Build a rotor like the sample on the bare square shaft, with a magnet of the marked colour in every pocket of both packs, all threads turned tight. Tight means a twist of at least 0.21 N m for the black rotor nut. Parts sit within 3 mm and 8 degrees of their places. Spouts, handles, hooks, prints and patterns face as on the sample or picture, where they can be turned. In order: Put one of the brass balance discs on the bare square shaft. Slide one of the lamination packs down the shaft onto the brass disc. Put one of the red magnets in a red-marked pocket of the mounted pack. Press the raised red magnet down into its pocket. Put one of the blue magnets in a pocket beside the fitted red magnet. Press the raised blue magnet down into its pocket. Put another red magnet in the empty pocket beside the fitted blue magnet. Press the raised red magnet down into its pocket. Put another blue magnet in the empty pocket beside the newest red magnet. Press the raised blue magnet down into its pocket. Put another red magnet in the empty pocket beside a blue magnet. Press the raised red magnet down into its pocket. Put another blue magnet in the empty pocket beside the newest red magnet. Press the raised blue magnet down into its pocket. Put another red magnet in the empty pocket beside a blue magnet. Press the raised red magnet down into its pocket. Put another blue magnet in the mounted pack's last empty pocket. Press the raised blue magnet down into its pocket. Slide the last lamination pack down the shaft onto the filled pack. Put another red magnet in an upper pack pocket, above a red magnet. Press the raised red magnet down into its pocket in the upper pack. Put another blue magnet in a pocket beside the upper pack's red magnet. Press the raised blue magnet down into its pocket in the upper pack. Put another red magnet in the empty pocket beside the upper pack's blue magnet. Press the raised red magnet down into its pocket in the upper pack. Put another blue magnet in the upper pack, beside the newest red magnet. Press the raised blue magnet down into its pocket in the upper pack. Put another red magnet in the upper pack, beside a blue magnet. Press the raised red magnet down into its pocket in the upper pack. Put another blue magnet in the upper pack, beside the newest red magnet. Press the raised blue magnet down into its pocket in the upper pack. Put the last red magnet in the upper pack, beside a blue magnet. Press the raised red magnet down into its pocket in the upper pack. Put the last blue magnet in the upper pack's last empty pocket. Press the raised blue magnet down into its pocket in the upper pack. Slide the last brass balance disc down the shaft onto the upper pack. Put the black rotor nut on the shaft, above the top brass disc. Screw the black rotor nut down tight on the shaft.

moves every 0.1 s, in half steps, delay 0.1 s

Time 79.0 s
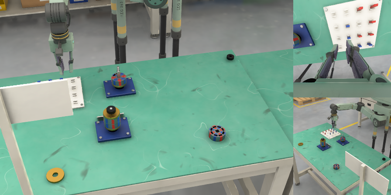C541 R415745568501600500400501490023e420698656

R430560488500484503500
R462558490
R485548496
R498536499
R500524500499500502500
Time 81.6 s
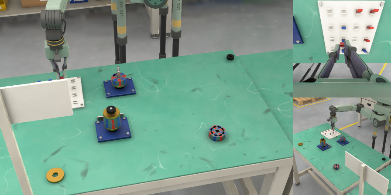C541 R420748568499600500402499480012e420700658

R599474517
R600474515
R603476518
R600476518
R602478517
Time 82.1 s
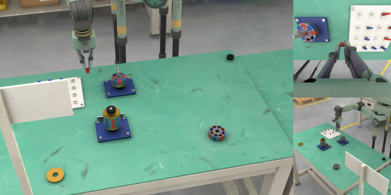C541 R446741573499600500402499480012e421695658

R603480515
R597490516
R587504515
R565516511
R532524505
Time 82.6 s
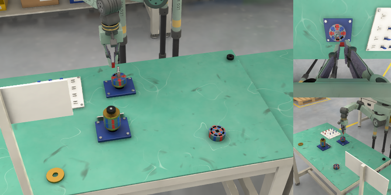C541 R468739576499600500402499480012e422691654

R507520501
hold
R500502500
hold
hold
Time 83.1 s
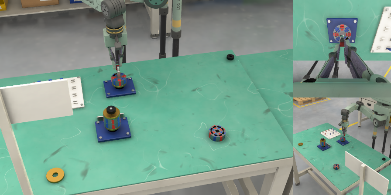C541 R470742577500600500402500480012e422692652

hold
R498514499
R498526499
R500528500
R502522501e497516500
R500522500e496516502
